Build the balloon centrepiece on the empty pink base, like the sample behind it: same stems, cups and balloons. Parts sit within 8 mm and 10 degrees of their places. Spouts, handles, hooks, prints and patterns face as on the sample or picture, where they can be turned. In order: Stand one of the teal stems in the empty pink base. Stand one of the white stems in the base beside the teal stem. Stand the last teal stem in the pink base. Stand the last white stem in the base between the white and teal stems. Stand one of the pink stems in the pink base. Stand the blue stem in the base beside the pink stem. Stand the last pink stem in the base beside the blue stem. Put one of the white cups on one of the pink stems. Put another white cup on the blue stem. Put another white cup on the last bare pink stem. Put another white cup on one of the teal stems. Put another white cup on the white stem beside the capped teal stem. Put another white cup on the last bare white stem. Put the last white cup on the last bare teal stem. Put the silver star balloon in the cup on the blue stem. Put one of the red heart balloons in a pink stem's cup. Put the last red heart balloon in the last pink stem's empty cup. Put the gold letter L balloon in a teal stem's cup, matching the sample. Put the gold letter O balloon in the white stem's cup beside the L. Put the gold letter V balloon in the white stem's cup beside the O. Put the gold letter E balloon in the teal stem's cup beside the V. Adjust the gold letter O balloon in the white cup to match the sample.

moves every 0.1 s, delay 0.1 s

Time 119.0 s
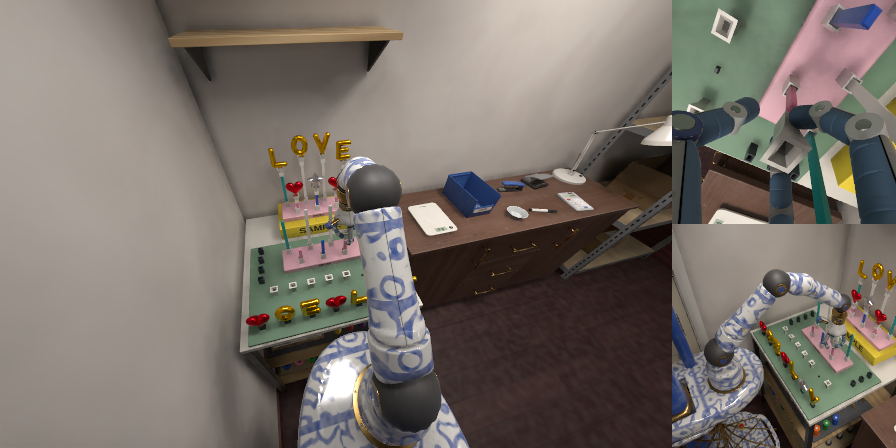C545 R508665397501600497475503597025t500469647i514505642m485504642e514560330 E486545

R500500500
hold
R500501500
R500507500500499500500
R500514501499498500500
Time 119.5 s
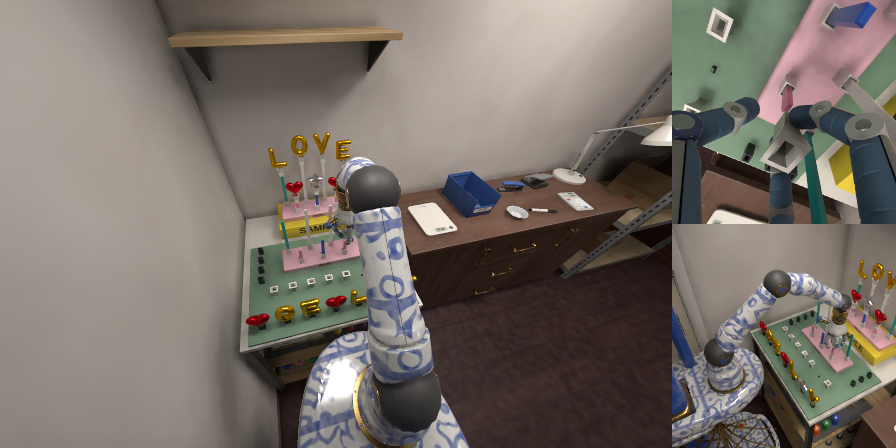C545 R508665398501600497475503597025t500469647i514505642m485504642e514560330 E486545

R501515501
R500513500
R500512499501500500500
R500512500
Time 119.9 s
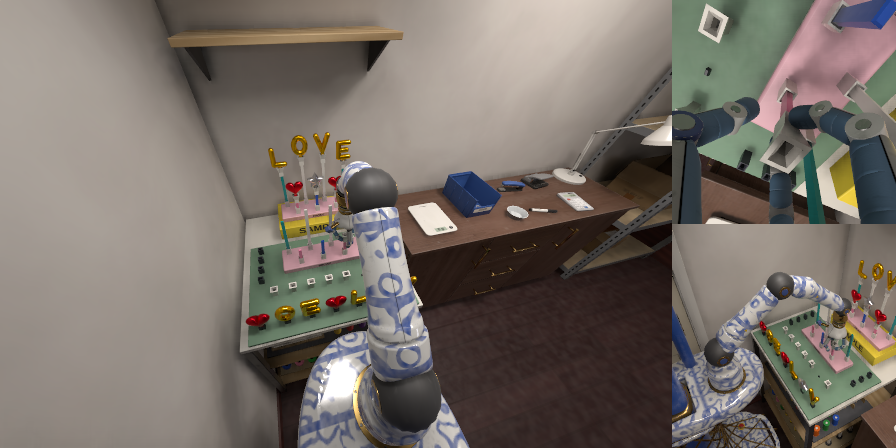C545 R508671398501600496474504596025t500469647i514505642m485504642e514563333 E486545

R500512501
R500513501
hold
hold
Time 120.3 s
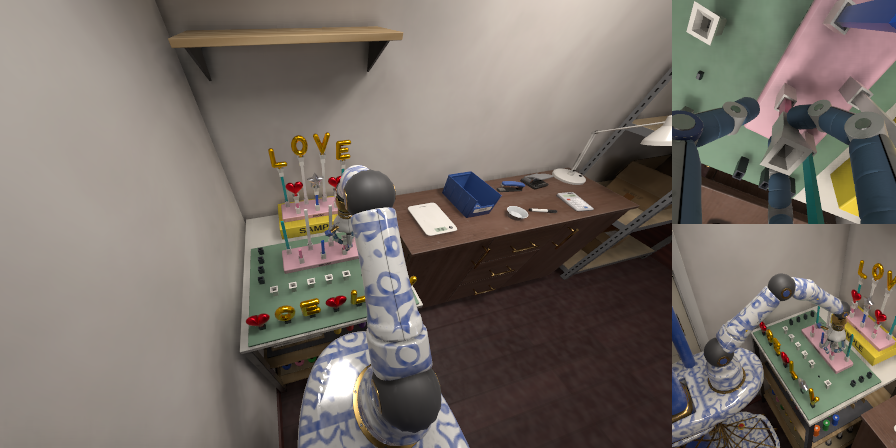C545 R508675399501600497474503596025t500469647i514503641m485503641e514565334 E486545

R501504499
hold
Ri491498496m509498496
Ri496500499m504500499
R501502500i500501500m500501500
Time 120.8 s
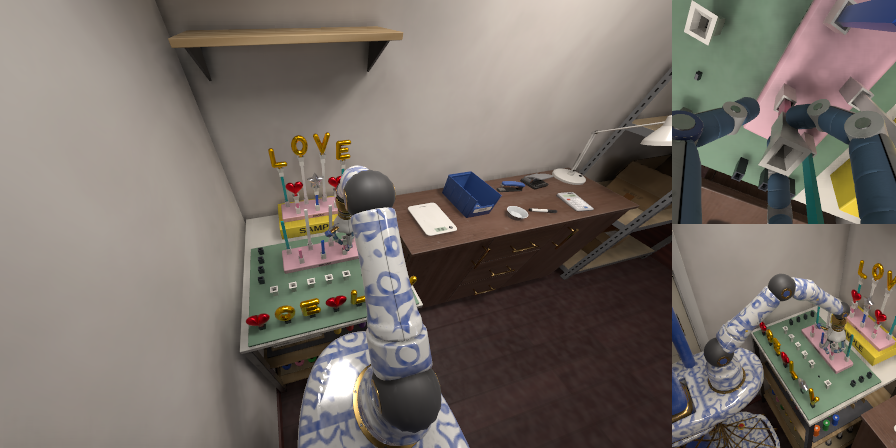C545 R508676399501600497474503596024t500469647i514502640m485502640e514565334 E486545

Rt500498500i501502501m499502501
R500500500t500497500i501502500m499502500
R500499500t500497500i501502500m498502500
R500498500t500494500i507506502m493506502
